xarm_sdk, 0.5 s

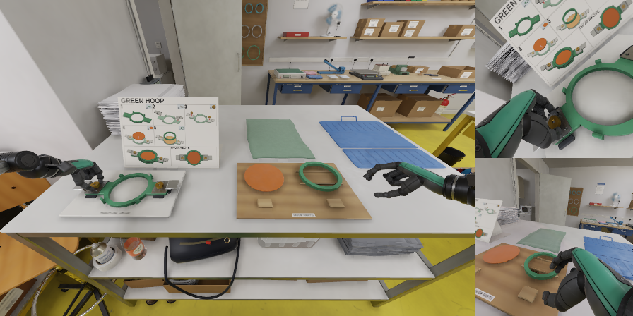R 433 -413 121, 21 58 -79, 97 0 26, 44, tips 15 17 124, 24 76 125, 6 76 125, -10 41 66, -21 39 60. L 507 514 44, 1 0 -100, -100 9 -1, 10, tips 11 -30 124, 17 -65 125, 7 -44 70, -10 -42 62, -21 -41 56. Base. Head 0 38. Camera 88 -1 497, 79 0 -62, 0 -100 0
right.set_servo_cartesian([432.5, -413.4, 120.7, 161.8, -34.0, 100.4])
right.set_gripper_position(388)
right.move_thumb(14.9, 17.3, 124.2)
right.move_index(23.9, 76.3, 125.3)
right.move_middle(6.5, 76.0, 125.5)
right.move_ring(-9.7, 40.5, 66.2)
right.move_little(-21.4, 39.1, 59.7)
left.set_servo_cartesian([507.2, 514.2, 44.3, -179.4, 0.3, -95.0])
left.set_gripper_position(87)
left.move_thumb(11.3, -30.1, 123.9)
left.move_index(17.3, -65.4, 125.3)
left.move_middle(6.8, -44.5, 70.0)
left.move_ring(-10.0, -42.0, 62.1)
left.move_little(-21.2, -40.7, 55.7)
base.move(0.0, 0.0, 0.0)
head.move(-0.1, 38.0)

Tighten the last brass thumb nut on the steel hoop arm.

right.set_servo_cartesian([432.7, -412.8, 120.9, 161.8, -33.9, 100.4])
right.move_thumb(14.2, 17.0, 124.2)
right.move_index(23.7, 77.1, 125.4)
right.move_middle(6.5, 75.9, 125.5)
right.move_ring(-9.8, 40.5, 65.5)
right.move_little(-20.9, 39.1, 59.0)
left.set_servo_cartesian([507.2, 515.6, 43.8, -179.4, 0.3, -95.0])
left.set_gripper_position(0)
left.move_thumb(10.8, -53.7, 119.2)
left.move_index(22.1, -42.6, 118.2)
left.move_middle(6.8, -44.5, 69.7)
left.move_ring(-10.1, -41.9, 61.2)
left.move_little(-20.9, -40.7, 55.8)
base.move(0.1, 0.2, 0.0)
